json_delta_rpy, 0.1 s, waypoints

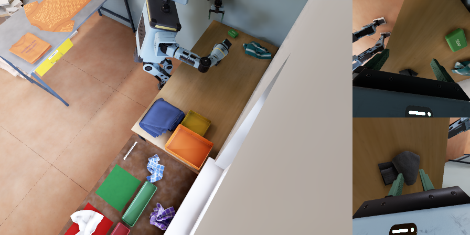R 482 -195 93, -36 27 -89, -71 54 45, 42. L 574 149 180, -9 -23 -97, 93 -38 0, 110. Base. Camera -30 -1452 1725, 4 39 -92, 99 -17 -3

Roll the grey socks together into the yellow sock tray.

{"right": {"position": {"x": -9.4, "y": 8.3, "z": 4.8}, "rotation": {"roll": -4.6, "pitch": -6.0, "yaw": -0.5}, "grip": 0.42}, "left": {"position": {"x": -0.6, "y": -0.3, "z": 0.2}, "rotation": {"roll": 0.2, "pitch": -0.1, "yaw": 0.6}}, "base": {"forward": 0.3, "left": 0.3, "turn_left": 0.0}}
